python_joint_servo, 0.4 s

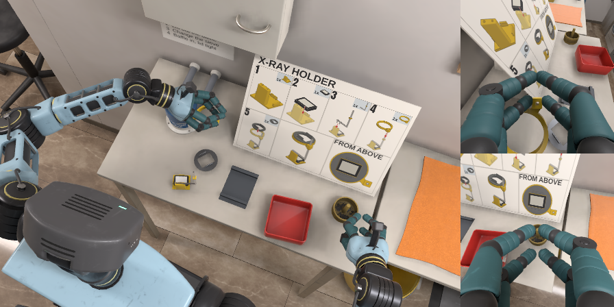R joints -47 50 61 133 -94 63 -104, 411 -399 195, 72 27 -64, 34 -94 0, 3, tips 18 -10 131, 19 9 131, -19 9 131, -19 -9 131. L joints 48 47 -53 106 -86 45 -120, 521 32 162, 29 -83 -48, -94 -35 4, 0, tips 19 5 131, 19 -8 130, -19 -13 131, -19 13 131. Torso joints 723. Base. Camera 38 -255 1252, 34 18 -92, 46 -89 0
right.servo_j([-0.812, 0.867, 1.066, 2.317, -1.640, 1.107, -1.818])
right.gripper.move(0.003)
right.move_thumb(0.018, -0.010, 0.131)
right.move_index(0.019, 0.009, 0.131)
right.move_middle(-0.019, 0.009, 0.131)
right.move_ring(-0.019, -0.009, 0.131)
left.servo_j([0.841, 0.816, -0.920, 1.851, -1.510, 0.791, -2.100])
left.gripper.move(0.000)
left.move_thumb(0.019, 0.005, 0.131)
left.move_index(0.019, -0.008, 0.130)
left.move_middle(-0.019, -0.013, 0.131)
left.move_ring(-0.019, 0.013, 0.131)
torso.move(0.723)
base.move(0.000, 0.000, 0.000)

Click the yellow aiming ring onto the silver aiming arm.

right.servo_j([-0.812, 0.868, 1.066, 2.317, -1.642, 1.107, -1.816])
right.move_middle(-0.019, 0.010, 0.132)
left.servo_j([0.872, 1.022, -0.833, 2.251, -1.461, 0.867, -1.843])
left.move_thumb(0.019, 0.003, 0.130)
left.move_index(0.019, -0.004, 0.129)
left.move_middle(-0.019, -0.008, 0.129)
left.move_ring(-0.019, 0.009, 0.129)
